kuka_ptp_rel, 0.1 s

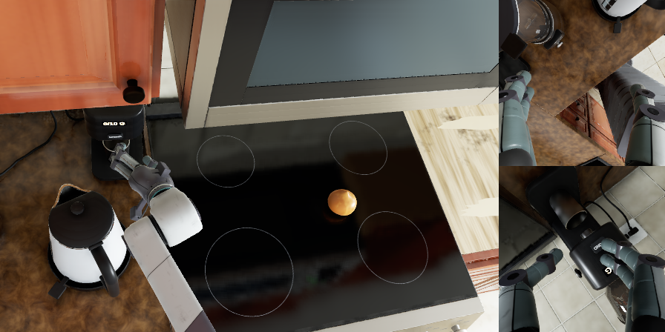R joints 84 -7 -99 55 79 -19 -40, 703 282 178, 42 76 -50, -51 65 56, 50, tips 0 -34 145, 12 33 146, -12 33 146. L joints -12 88 35 124 -80 109 -55, 321 370 302, 0 0 -100, 0 -100 0, 126, tips 0 75 145, 12 -74 147, -12 -74 147. Torso joints 344. Camera 313 -37 1130, 48 10 -87, 53 -83 20

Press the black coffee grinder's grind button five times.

R: PTP_REL {A1 -0.70, A2 -1.62, A3 0.73, A4 -2.67, A5 2.08, A6 -0.23, A7 -3.13}
R: GRIP(50.3)
L: PTP_REL {A1 -0.01, A2 0.12, A3 -0.02, A4 0.02, A5 0.07, A6 -0.08, A7 0.07}
